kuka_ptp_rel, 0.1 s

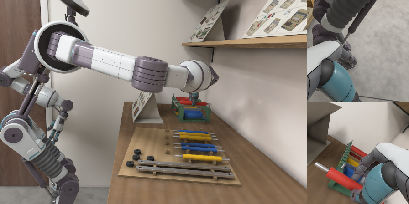R joints 99 61 -79 90 126 -47 -57, 778 -254 986, 12 30 -94, 38 87 33, 17, tips 22 38 153, 34 76 154, 10 75 154. L joints -34 35 8 128 49 -87 -62, -4 355 619, -53 33 -78, -1 92 40, 119, tips 21 14 152, 30 -130 154, 6 -130 154. Torso joints 455. Base. Camera -14 -1360 1280, 42 88 -23, 91 -42 6

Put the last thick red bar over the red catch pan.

R: PTP_REL {A1 0.19, A2 -2.38, A3 0.11, A4 -1.28, A5 -0.35, A6 0.61, A7 0.64}
R: GRIP(2.4)
